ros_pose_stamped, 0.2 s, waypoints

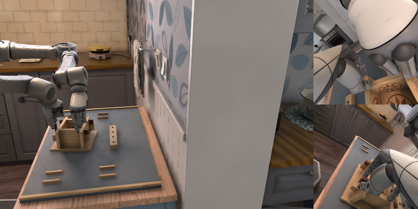R 494 -97 947, -4 7 -100, 1 100 7, 3, tips 16 36 133, 17 64 135, 7 48 68, -11 47 60. L 599 -121 941, 2 -10 -100, -18 98 -10, 13, tips 15 -30 134, 16 -71 136, 7 -47 80, -11 -43 71. Base. Camera 893 -1191 1467, 4 93 -37, 100 -4 0
right_pose: {position: {x: 0.4935, y: -0.0974, z: 0.9471}, orientation: {x: -0.005, y: -0.999, z: -0.035, w: 0.019}}
right_gripper: {position: 0.0035}
right_thumb: {thumb_x: 0.0163, thumb_y: 0.0363, thumb_z: 0.1334}
right_index: {index_x: 0.0171, index_y: 0.0636, index_z: 0.1350}
right_middle: {middle_x: 0.0074, middle_y: 0.0483, middle_z: 0.0677}
right_ring: {ring_x: -0.0107, ring_y: 0.0470, ring_z: 0.0600}
left_pose: {position: {x: 0.5995, y: -0.1207, z: 0.9415}, orientation: {x: -0.091, y: 0.995, z: -0.049, w: 0.004}}
left_gripper: {position: 0.0132}
left_thumb: {thumb_x: 0.0152, thumb_y: -0.0299, thumb_z: 0.1335}
left_index: {index_x: 0.0162, index_y: -0.0712, index_z: 0.1356}
left_middle: {middle_x: 0.0070, middle_y: -0.0474, middle_z: 0.0798}
left_ring: {ring_x: -0.0108, ring_y: -0.0434, ring_z: 0.0714}
base: {forward: 0.0000, left: 0.0000, turn_left: 0.000}

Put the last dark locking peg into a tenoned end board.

right_pose: {position: {x: 0.4950, y: -0.0975, z: 0.9581}, orientation: {x: -0.005, y: -0.999, z: -0.030, w: 0.016}}
right_gripper: {position: 0.0086}
right_thumb: {thumb_x: 0.0159, thumb_y: 0.0333, thumb_z: 0.1334}
right_index: {index_x: 0.0166, index_y: 0.0668, index_z: 0.1353}
right_middle: {middle_x: 0.0073, middle_y: 0.0478, middle_z: 0.0680}
right_ring: {ring_x: -0.0107, ring_y: 0.0463, ring_z: 0.0603}
left_pose: {position: {x: 0.5998, y: -0.1203, z: 0.9353}, orientation: {x: -0.091, y: 0.995, z: -0.052, w: 0.004}}
left_gripper: {position: 0.0163}
left_thumb: {thumb_x: 0.0142, thumb_y: -0.0269, thumb_z: 0.1355}
left_index: {index_x: 0.0159, index_y: -0.0712, index_z: 0.1352}
left_middle: {middle_x: 0.0070, middle_y: -0.0473, middle_z: 0.0798}
left_ring: {ring_x: -0.0108, ring_y: -0.0434, ring_z: 0.0715}
